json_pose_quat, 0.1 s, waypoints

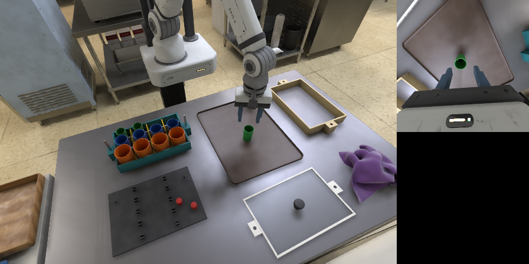R 570 148 119, 0 -1 -100, -50 -87 1, 52. Base. Camera 990 -162 649, -62 17 -76, 35 93 -7
{"arm": {"position": [0.570, 0.148, 0.119], "rotation": [0.004, 0.967, -0.257, 0.001], "gripper": 0.052}, "base": [0.000, 0.000, 0.000]}

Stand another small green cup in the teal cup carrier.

{"arm": {"position": [0.573, 0.154, 0.109], "rotation": [0.001, 0.967, -0.256, 0.000]}}
